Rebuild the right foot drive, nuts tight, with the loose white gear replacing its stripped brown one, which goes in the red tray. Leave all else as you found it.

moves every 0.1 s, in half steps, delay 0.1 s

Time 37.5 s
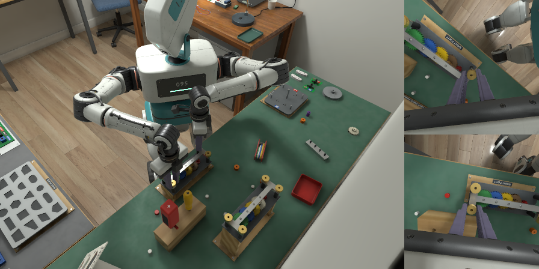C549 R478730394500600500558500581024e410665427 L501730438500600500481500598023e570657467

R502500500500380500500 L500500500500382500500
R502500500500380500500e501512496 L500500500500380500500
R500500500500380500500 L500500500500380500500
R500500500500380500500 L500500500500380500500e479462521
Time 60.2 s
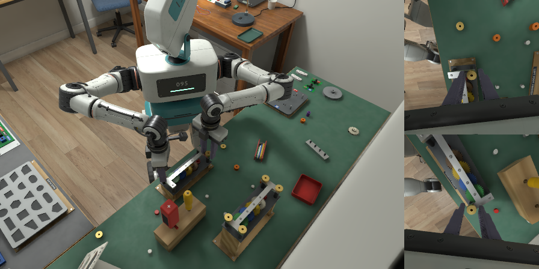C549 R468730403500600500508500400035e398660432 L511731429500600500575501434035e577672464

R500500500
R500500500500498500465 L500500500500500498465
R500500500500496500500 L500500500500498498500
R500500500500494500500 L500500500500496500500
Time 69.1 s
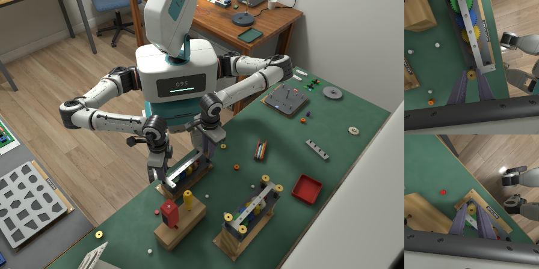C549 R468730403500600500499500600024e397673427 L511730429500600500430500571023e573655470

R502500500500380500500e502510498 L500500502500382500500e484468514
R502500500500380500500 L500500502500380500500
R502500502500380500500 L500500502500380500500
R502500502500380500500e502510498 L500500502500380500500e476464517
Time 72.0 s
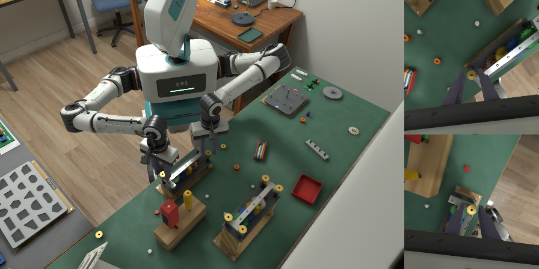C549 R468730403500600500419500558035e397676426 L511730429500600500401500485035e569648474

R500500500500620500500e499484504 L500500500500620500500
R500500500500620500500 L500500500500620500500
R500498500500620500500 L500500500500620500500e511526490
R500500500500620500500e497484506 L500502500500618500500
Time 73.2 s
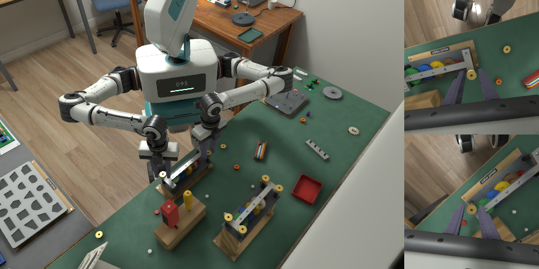C549 R468730403500600500599500483035e397668429 L511730429500600500583500556035e576666466

R500498500500618500500 L500500500500620498500
R500500500500610500500 L500500500500612498500e499514494
R500500500500570500500 L500500500500570500500
R500500502500526500500 L500500500500524500500
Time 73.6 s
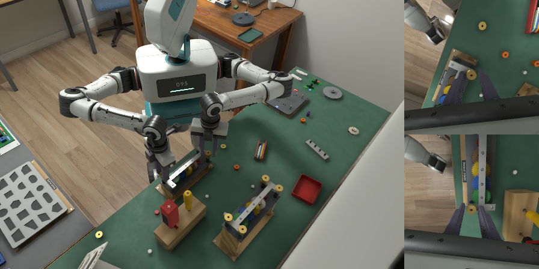C549 R468730403500600500554500416035e398663430 L511730429500600500597500477035e576671464

R500500500 L500500500500504500500
hold
hold
R500500500500498500465 L500500500500496500465
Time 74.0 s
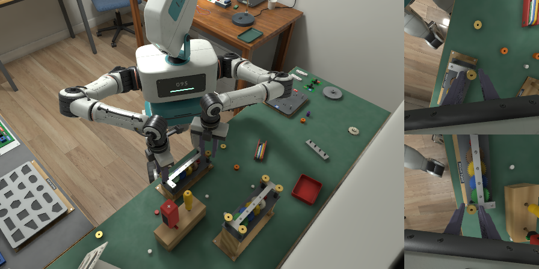C549 R468730403500600500550500414035e398663430 L511730429500600500596500472035e577671464

R500500500500494500500 L500502500500494500500
R500500500500492500500 L500502500500494500500
R500500500500490500500 L500500500500490500500
R500500500500474500500 L500500500500474500500
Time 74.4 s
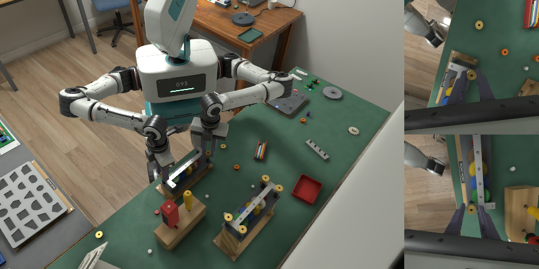C549 R468730403500600500554500416025e398663430 L511730429500600500597500476024e577671464

R500500500500452500500e500504498 L500500500500452500500
R500500500500422500500 L500500500500422500500
R500500500500396500500e495516495 L500500500500396500500
R500500500500384500500 L500500500500382500500
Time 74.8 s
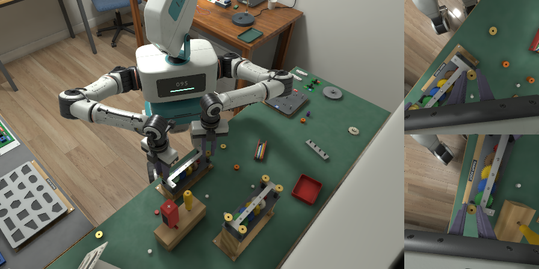C549 R468730403500600500585500448024e398665430 L511730429500600500598500521023e576669465

R500500500500380500500e497514494 L500500500500380500500e497472510
R500500500500380500500 L500500500500380500500
R500500500500380500500 L500500500500380500500
R502500500500380500500e499514496 L500500500500380500500e495474511
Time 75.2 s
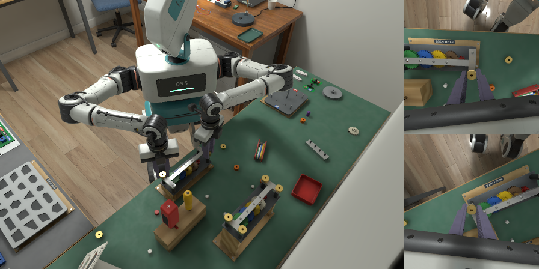C549 R468730403500600500594500534024e397668428 L511730429500600500544500590023e576664467

R502500500500380500500 L500500500500380500500
R502500500500380500500 L500500500500382500500
R502500500500380500500e501514496 L500500500500382500500e492470513
R502500500500380500500 L500500500500380500500
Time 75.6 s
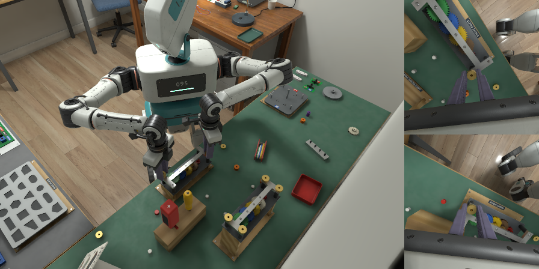C549 R468730403500600500532500595024e397672427 L511730429500600500458500591023e574659469

R502500500500380500500e503512496 L500500500500380500500
R502500500500380500500 L500500500500380500500
R502500500500380500500e500508498 L500500502500380500500
R502500500500380500500 L500500502500380500500
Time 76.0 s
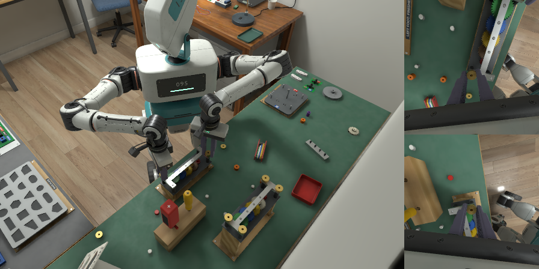C549 R468730403500600500446500584024e397675426 L511730429500600500403500523023e572652471

R502500502500380500500 L500500502500380500500e480464519
R502500502500380500500 L500500500500380500500
R500500502500380500500e502508498 L500500500500382500500
R500500502500380500500 L500500500500382500500
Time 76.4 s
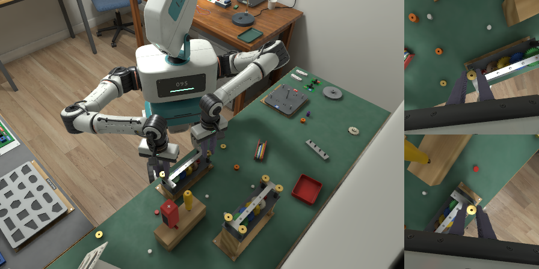C549 R468730403500600500401500510024e398678425 L511730429500600500421500438023e568645475

R500500502500380500500 L500500502500380500500
R500500502500380500500e504510497 L500500502500380500500e463462523
R500500502500388500500 L500500502500390498500
R500500500500430500500 L500500500500430498500
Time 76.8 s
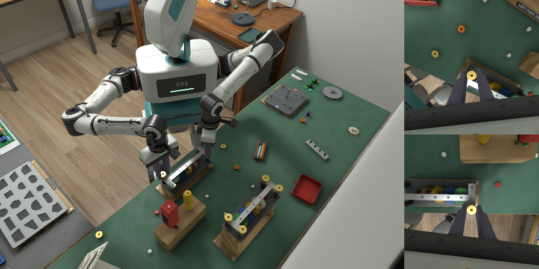C549 R468730403500600500429500429024e398680425 L511730429500600500498500400023e561638479

hold
R500500500500496502500 L500500500500496500500
hold
R500500500500500500500
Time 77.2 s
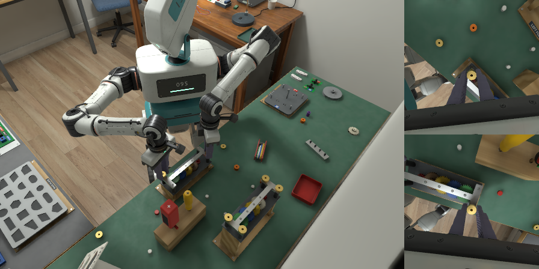C549 R468730403500600500446500416024e398681425 L511730429500600500519500402023e558635481

R500500500500502500511 L500500500500502500512
hold
R500500500500504500500 L500500500500504500500
R500500500500508500500 L500500500500508500500
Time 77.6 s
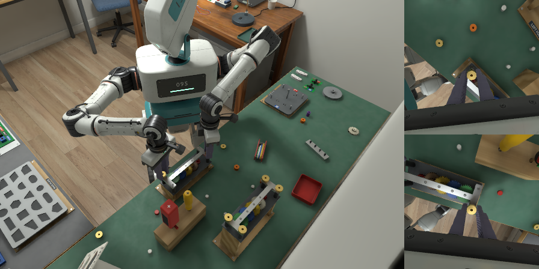C549 R468730403500600500445500417024e398681425 L511730429500600500518500402025e558635481

R500500500500512500500 L500500500500512500500
R500500500500526500500 L500500500500526500500
R500500500500546500500 L500500500500546500500
R500500500500576500500e498488502 L500500502500576500500
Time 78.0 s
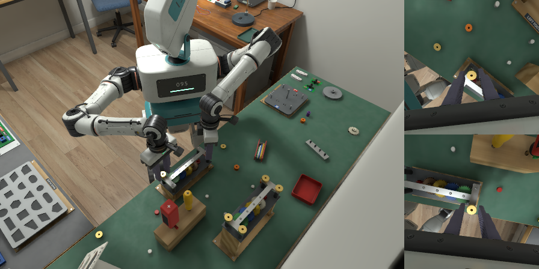C549 R468730403500600500432500426035e398681425 L511730429500600500502500400035e559636480

R500500500500600500500 L500500500500600500500
R500500500500610500500 L500500500500610500500
R500502500500614500500e497486504 L500500500500614500500
R500500500500614500500 L500500500500614500500
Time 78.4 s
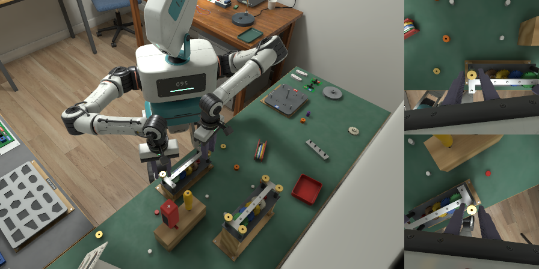C549 R468730403500600500400500491035e398679425 L511730429500600500434500425035e565642477

R500498500500614500500 L500500500500614500500
R500500500500614500500 L500500498500614500500e518528487
R500502500500614500500 L500500500500612500500
R500500500500614500500e499484504 L500500500500612500500
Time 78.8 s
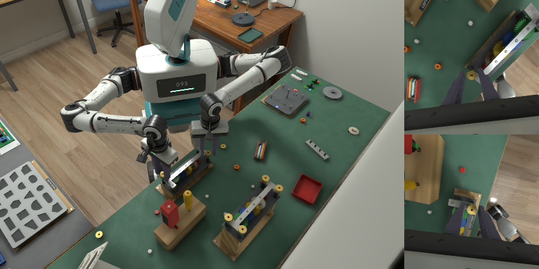C549 R468730403500600500428500569035e398676426 L511730429500600500400500501035e570649473

R500498500500614500500 L500500500500614500500
R500500500500614500500 L500500500500614500500
R500502500500614500500e499486504 L500502500500614500500e511526490
R500500500500614500500 L500502500500614500500
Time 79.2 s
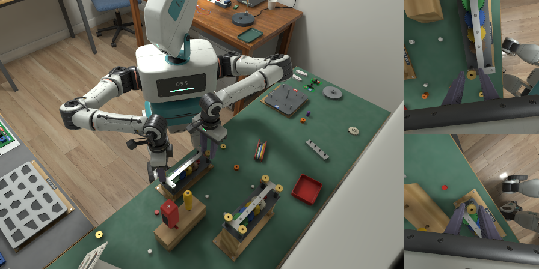C549 R468730403500600500505500600035e397674426 L511730429500600500435500576035e573656470

R500498502500614500500 L500500500500614500500
R500500500500614500500e499488504 L500500500500614500500
R500500500500614500500 L500500500500614500500
R500500500500614498500e499482506 L500500500500612500500e503520492
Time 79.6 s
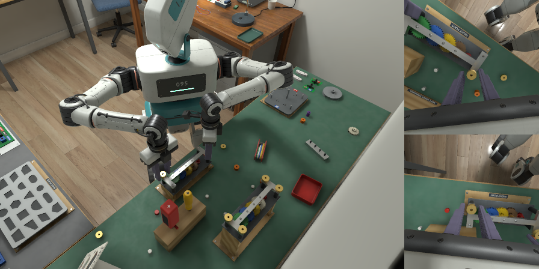C549 R468730403500600499579501561035e397671427 L511730429500600500514500599035e575662468

R500500500500614498500 L500500500500612500500
R500500500500614500500 L500500500500614500500
R500500500502612500500e503482506 L500500502500614498500
R500500500500612498500 L500500500500614498500
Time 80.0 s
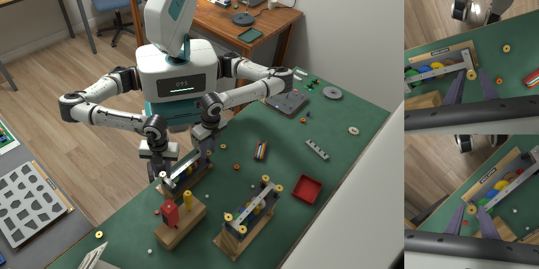C549 R468730403500600500598500481035e397667429 L511730429500600500584500554035e576667466

R500498500500614500500 L498500500500614500500e499516494
R500500500500614500500e503482508 L500502500500614500500
R500500500500614500500 L500500500500614500500
R500500502500614498500e501478510 L500500500500614498500
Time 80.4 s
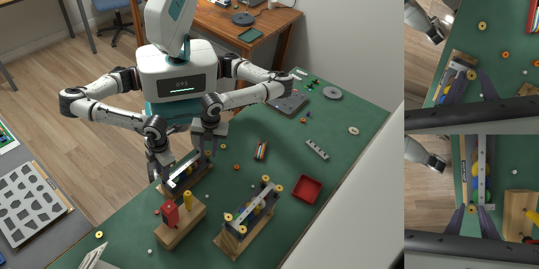C549 R468730403500600500551500414035e398663430 L511730429500600500596500472035e577671465

R500500500500606498500 L500500500500606498500
R500500500500566500500 L500500500500566500500
R500500500500524500500 L500500500500524500500
hold
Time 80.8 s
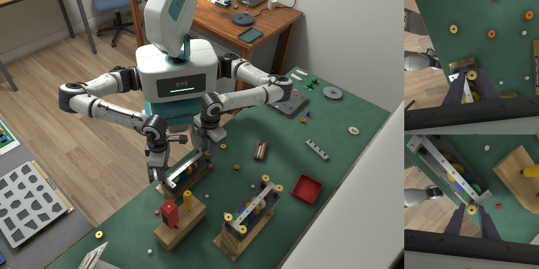C549 R468730403500600500491500400035e398660432 L511730429500600500563500422035e577675463

hold
R500500500500496500465 L500500500500496500465
R500500500500494500500 L500500500500494500500
R500500500500494500500 L500500500500492500500
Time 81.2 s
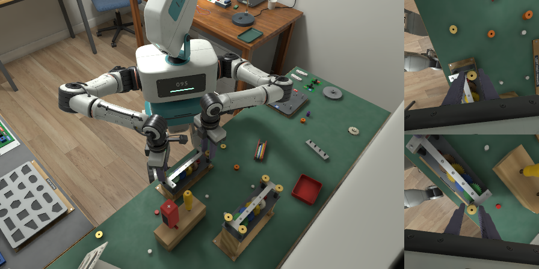C549 R468730403500600500492500400035e398660432 L511730429500600500563500423035e577675463

R500500500500490500500 L500500500500490500500
R500500500500474500500 L500500500500474500500
R500500500500452500500 L500500500500454500500
R500500500500424500500e499510494 L500500500500424500500e501482506
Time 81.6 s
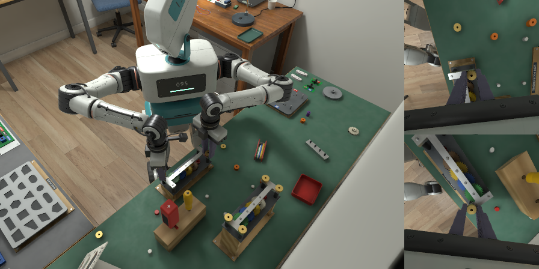C549 R468730403500600500507500400024e398661431 L511730429500600500575500433023e577674463

R500500500500400500500 L500500500500400500500
R500500500500388500500 L500500500500388500500
R500500500500386500500e499516494 L500500500500386500500
R500500500500386500500 L500500500500386500500e497476508
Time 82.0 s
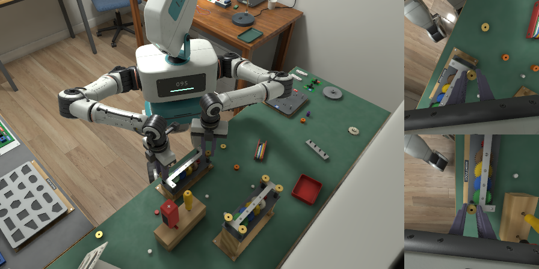C549 R468730403500600500573500432024e397664430 L511730429500600500600500501023e576671464

R500500500500386500500 L500500500500386500500
R500500500500386500500 L500500500500386500500
R500500500500386500500e501514494 L500500500500386500500
R500500500500386500500 L500500500500386500500
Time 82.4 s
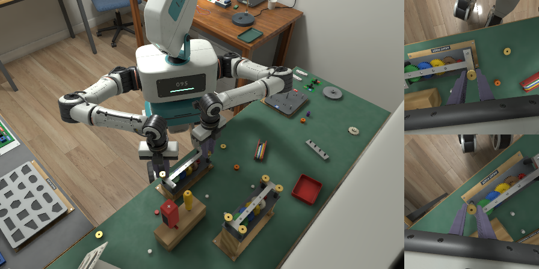C549 R468730403500600500599500510024e397668428 L511730429500600500565500576023e576666466

R500500500498386500500 L500500500500386500500e496470513
R500500500500386500500 L500500500500386500500
R500500500500386500500e501512496 L500500500500386500500
R500500500500386500500 L500500500500386500500
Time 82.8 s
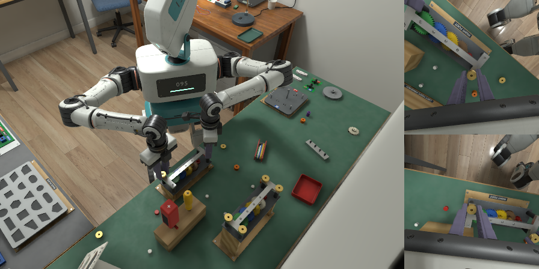C549 R468730403500600500558500582024e397671427 L511730429500600500485500599023e575660468

R500500500500386500500 L500500502500386500500
R500500500500386500500e503512496 L500500502500386500500
R502500500500386500500 L500500502500388500500
R500500500500386500500e502508498 L500500502500388500500e486466516
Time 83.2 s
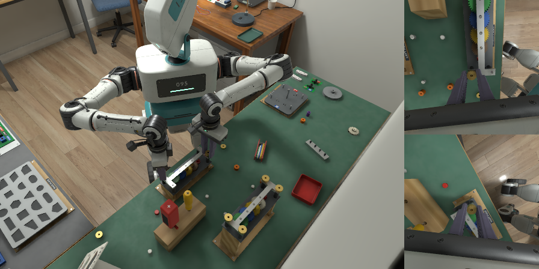C549 R468730403500600500476500597024e397674426 L511730429500600500416500554023e573655470

R500500500500386500500 L500500502500386500500
R500500500500386500500 L500500502500386500500
R502500500500386500500e500510498 L500500502500386500500
R500500500500386500500 L500500502500386500500
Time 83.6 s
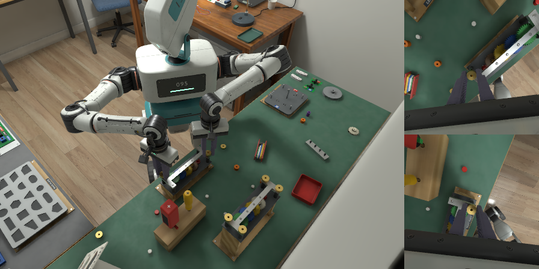C549 R468730403500600500411500546024e398677426 L511730429500600500404500472023e570649473

R500500502500386500500 L498500502500386500500e474464518
R500498500500388500500 L498498500500386500500
R500498500500388500500e502508498 L498498500500388500500
R500498500500386500500 L500496500500388502500
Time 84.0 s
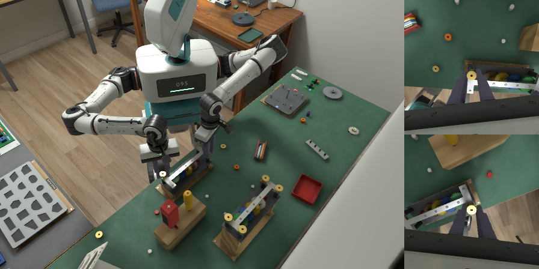C549 R468730403500600500407500464024e398679425 L511730429501600500459500409023e565641477

R500496500500392500500 L500496500500394502500
R500494500500432500500e500500500 L500494500500434500500
R500494500 L498494500500476500500
R500492500 L500492500
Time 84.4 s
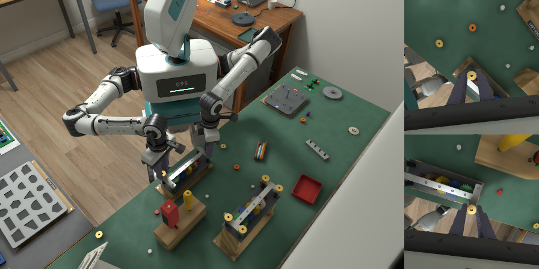C549 R468729403500600500445500416024e399680425 L511729429500600500518500402023e559636481

R500492500 L500492500
L500494500
hold
hold
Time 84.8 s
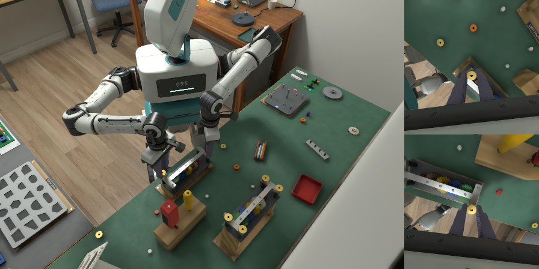C549 R468727403500600500445500416024e399679425 L511728429500600500519500402023e559636481

hold
R498486498500526500500 L504486497500524500500
R491474493500554500500 L509474493500548500500
R475476481500564498500e480472513 L526476480500556500500
R455486468500564500500e466470519 L542488468500556498500
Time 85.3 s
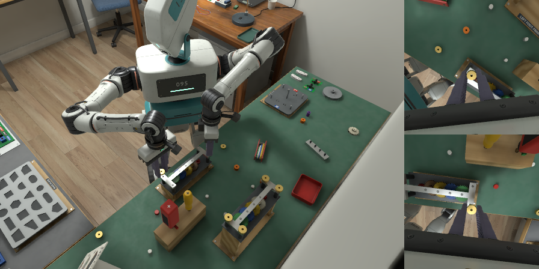C549 R467724402500600500426500433024e399678425 L512724428500600500496500400023e562637481

R439502454500564500500e460488517 L555506456500556498500
R430518447500564500500e459508514 L558528452500558500500
R428536445500562500500e461518511 L544556464500558500500
R430546447500562500500e463522511 L525576478500556498500
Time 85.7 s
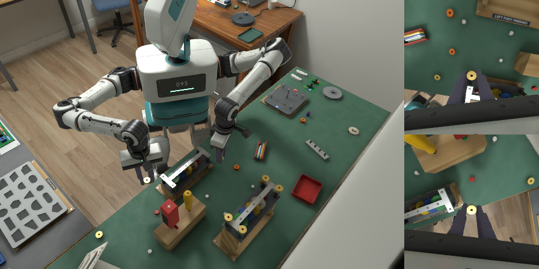C549 R453726392500600500403500476024e391675428 L524727419500600500455500411023e569644477

R435552452500564502500e471526508 L509580491498556498500
R441554453498564502500e475526507 L502572498498556500500
R451558464498562500500e480522505 L500562500500550500500
R464558473498562500500e483520506 L500554500500540500500
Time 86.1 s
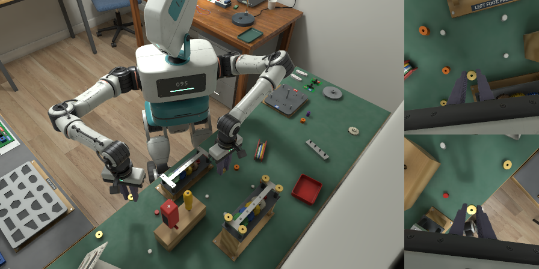C549 R440737381500600500403500523024e384680430 L526744417500600500422500437023e573653471

R478556485500556500500 L500544500500524500500
R493552493500546500500 L500536502
R498546498500528500500 L500526500
R500536500 L500518500
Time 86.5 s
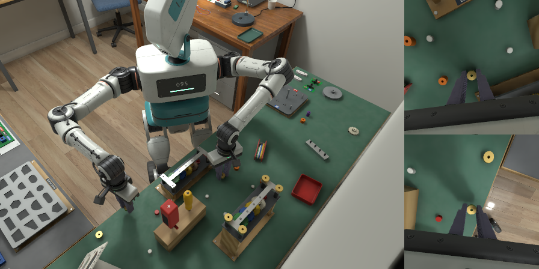C549 R436749378500600500419500558024e382685431 L526753417500600500414500449023e574659469

R500526500 L500508500
R500518500
hold
hold
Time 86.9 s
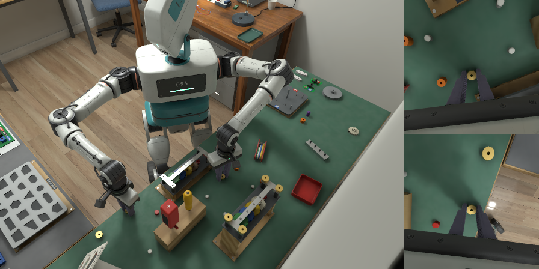C549 R436754378500600500420500559024e381688431 L526755417500600500414500449023e574660468

R500502500 L500502500500500500517
hold
hold
hold
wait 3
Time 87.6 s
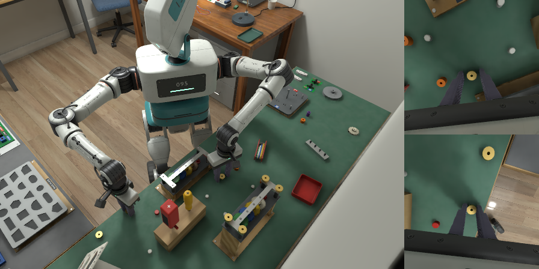C549 R436754378500600500420500559024e381688431 L526755417500600500414500449040e574660468

hold
L500496500
L500484500
L500468500500502500500
L500448498500514500500e500476514
L500430500500530500500
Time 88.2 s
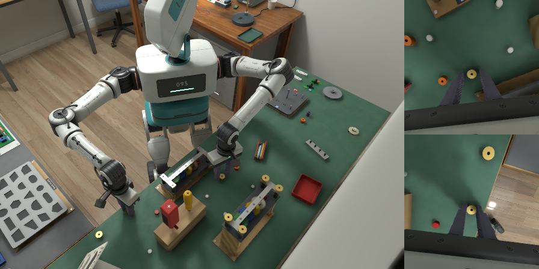C549 R436754378500600500420500559024e381688431 L526751417500600500414500450040e574659469

L496412501500542500500
L488404500500550500500
L464410499500554500500
L435428499502554500500
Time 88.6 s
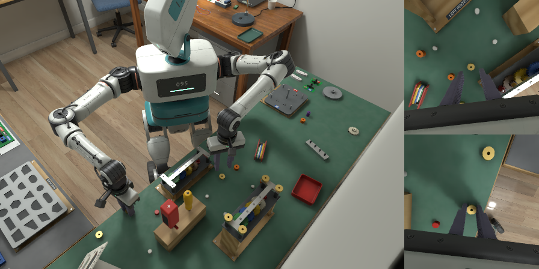C549 R436754378500600500420500559024e381688431 L525733417500600499403500477040e574653473

L413458498502552500500
L403484499500552500500
L403496499500552500500
L411502498500552500500e434506473
